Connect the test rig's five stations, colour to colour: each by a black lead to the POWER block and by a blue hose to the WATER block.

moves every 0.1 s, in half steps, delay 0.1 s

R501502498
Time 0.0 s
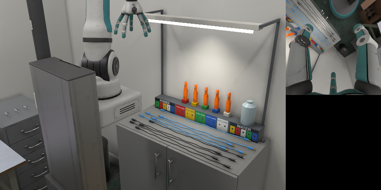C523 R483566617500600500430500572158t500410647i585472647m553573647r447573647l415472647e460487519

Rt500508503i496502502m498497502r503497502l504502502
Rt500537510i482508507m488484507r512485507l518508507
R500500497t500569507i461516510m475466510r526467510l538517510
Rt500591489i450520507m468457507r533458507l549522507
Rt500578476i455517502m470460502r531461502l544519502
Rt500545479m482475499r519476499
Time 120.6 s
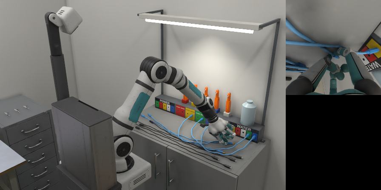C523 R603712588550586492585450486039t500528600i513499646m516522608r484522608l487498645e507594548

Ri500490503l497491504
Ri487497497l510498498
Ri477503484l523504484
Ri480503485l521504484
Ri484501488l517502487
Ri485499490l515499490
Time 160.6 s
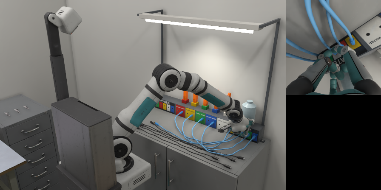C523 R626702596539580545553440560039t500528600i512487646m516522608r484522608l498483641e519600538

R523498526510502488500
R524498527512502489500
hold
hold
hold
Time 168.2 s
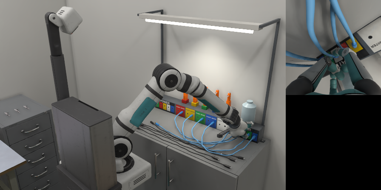C523 R625705595545573551549432555039t500528600i510496644m516522608r484522608l493497643e519599537

hold
Ri511496499l489497500
Ri513496501l485497503
Ri516496504l480496507
Ri519495508l476495510
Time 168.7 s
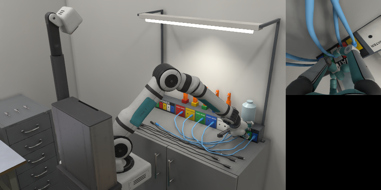C523 R625705595545573551549432555039t500528600i512495639m516522608r484522608l491496638e519600537

Ri510497507l484497509
Ri505499506l485498508
Ri503499505l485499508
Ri505499505l484499508
Ri509498507l483499508
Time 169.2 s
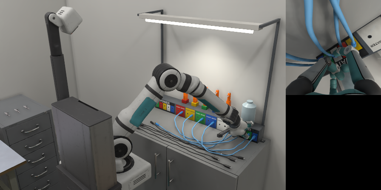C523 R625705596545573551549432555039t500528600i511496641m516522608r484522608l488495641e519599537

Ri514496508l481497508
R503506500i518494508l479496508
R501498498497500503500i520493506l478495508
R499488494493500505500i517494504l477494507
R496480492492500507500i515495502
R488476493491498508500i504499500l481495504
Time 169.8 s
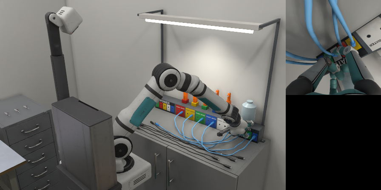C523 R625703595543576549550435557039t500528600i520493646m516522608r484522608l480494647e518598537

R461474497486490511500i494502498l494496500
R432468502480482515500i491503497l502498498
R406470511482472513500i493503500
R390480525484464510500i495502501
R385494538489460507500i497502502
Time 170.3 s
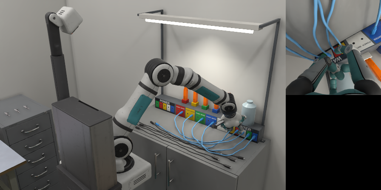C523 R611696595529585543548448571039t500528600i517494644m516522608r484522608l472490647e510593536

R385504546495458503500
R387508550497456503500
R389508555499456502500
R389508555502458501500i499500500
R390508553502458501500
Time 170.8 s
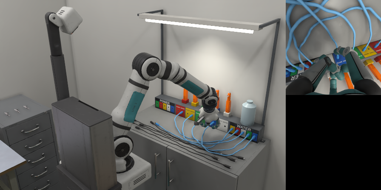C523 R579696609509589545517454587039t500528600i514495646m516522608r484522608l473490647e498587538

R390508553499458502500
R390508553499458502500
R390510553502456501500
R390508553502456501500
R392508551500458500500
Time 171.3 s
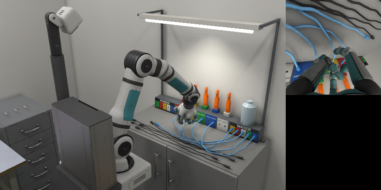C523 R548698624491589545481454587039t500528600i514495646m516522608r484522608l473490647e490585541

R396508550499460502500
R411508544500466503500
R427506536502472501500
R444504524502478501500
R463504517500486500500
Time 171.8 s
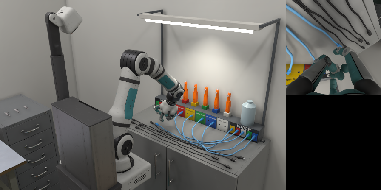C523 R519700638475589538451455574039t500528600i514495646m516522608r484522608l473490647e485586548

R482504509500492500500
hold
hold
R500500497
Rl503502501
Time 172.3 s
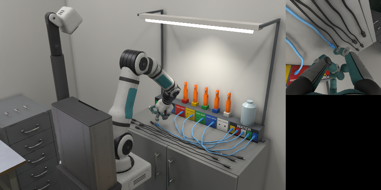C523 R516701639473589536447455572039t500528600i514495646m516522608r484522608l473490647e485586549

Rl511505501
Rl512505500
Rl511504499
hold
Rl503501499
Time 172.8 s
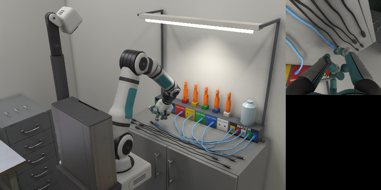C523 R516700639473589536447455572039t500528600i514495646m516522608r484522608l484495648e485586549

hold
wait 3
R499522502500504500500
R496544502500506500500
R496548502500506500500
R497542500
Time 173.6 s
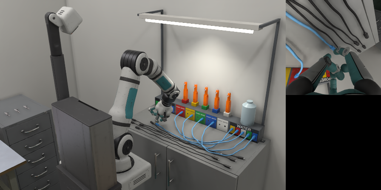C523 R515705640474589537449455573039t500528600i514495646m516522608r484522608l486495647e486587551

R500534500
R500524500
R501514498
R498512499l499498501
Rl498496502
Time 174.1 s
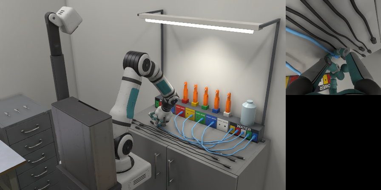C523 R515712640475589537450455574039t500528600i513498646m516522608r484522608l487498646e488589554

Rl497494503
Ri488502496l500495502
Ri478505484l506499500
Rl522505484
Ri479504483
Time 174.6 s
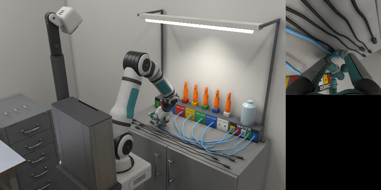C523 R516712640475589538450455574039t500528600i506500643m516522608r484522608l489498646e488589554

Ri479502482
Ri478499482l519501487
hold
hold
hold
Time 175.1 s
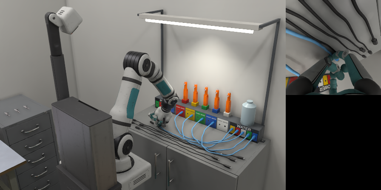C523 R515713640475589537450455574039t500528600i505502641m516522608r484522608l490502644e488589554

hold
R500500497
R498484493
R495466483
R487460462
R479466440
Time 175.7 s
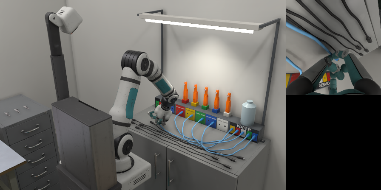C523 R514708637475589537450455574039t500528600i505501641m516522608r484522608l490501644e487587551

R477468430
R480470430500502500500
R492472424500508500500
R506474420499514502500
R531480420499522502500
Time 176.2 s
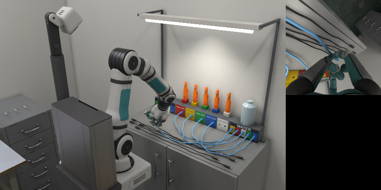C523 R510699618477589539453454576039t500528600i505501641m516522608r484522608l490501644e476580534

R553488425500528500500
R568494429500534500500
R578498432497538500500
R583500436497540500500
R586500441498540499500
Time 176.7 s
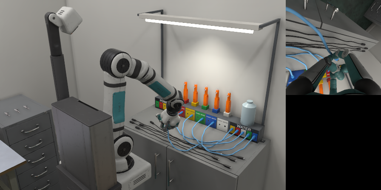C523 R527696598489589544479454586039t500528600i505501641m516522608r484522608l490501644e469578523

R590502455498542499500
R596504470498544499500
R600506491498546499500
R601508512498546499500
R597508529498542499500
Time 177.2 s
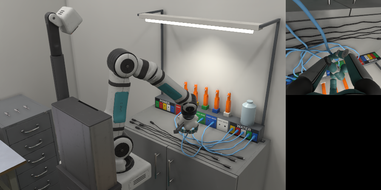C523 R554696589508589545516455588039t500528600i505501641m516522608r484522608l490501644e475579524

R591510543501540498500
R591510550501540498500
R589510552498538499500
R585512548498534499500
R580516544501530498500
